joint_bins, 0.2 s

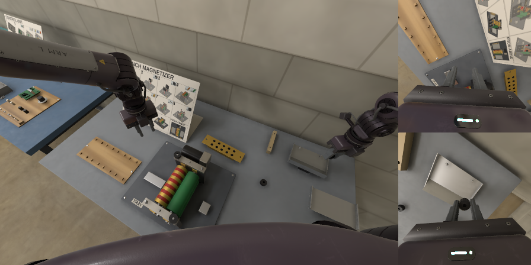R joints 89 89 -108 84 -71 2 86, 370 -572 929, 0 0 -100, 0 -100 0, 26. L joints 122 16 -144 94 -44 27 -171, 528 148 1002, 0 0 -100, 43 -90 0, 36. Torso joints 810. Base. Camera 128 -12 1511, 58 -7 -81, -12 -99 0

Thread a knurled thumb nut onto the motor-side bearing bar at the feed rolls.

131 136 138 165 116 116 127 55 128 128 128 128 128 128 128 84 128 128 128 128
